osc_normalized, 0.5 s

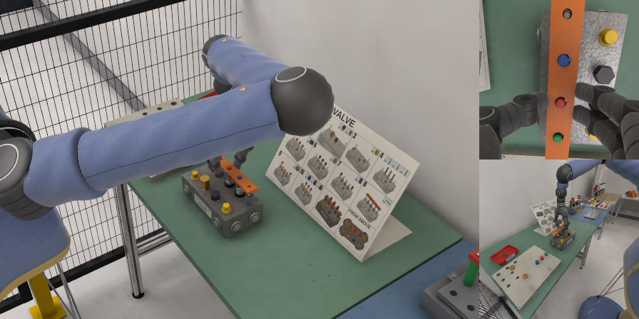R 628 -212 115, 0 0 -100, -99 12 0, 26, tips 0 -23 176, 15 26 178, -15 26 178. Base. Camera -191 -1191 1174, 51 59 -63, 75 -66 0

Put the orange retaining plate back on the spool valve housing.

[0.000, 0.000, -0.118, 0.000, 0.000, 0.000, 0.85, 0.000, 0.000, 0.000, 0.000, 0.000, 0.000, 0.000, 0.000, 0.000, 0.000, 0.000, 0.000]
